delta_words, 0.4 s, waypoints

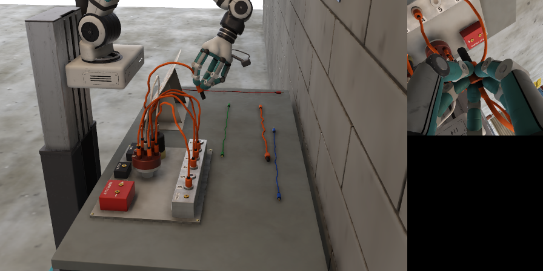R -4 446 1332, -47 84 -27, -86 -50 -6, 18, tips 0 -16 145, 13 -5 146, 10 14 146, -11 12 146, -14 -5 146. Base. Camera 832, 0 42 91, 100 0 0

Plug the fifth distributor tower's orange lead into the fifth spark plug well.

R right 32 down 150 near 9 tipaway 4 tipleft 11 close 15t500503499i492503495m496495497r506495496l506502497 B500500500
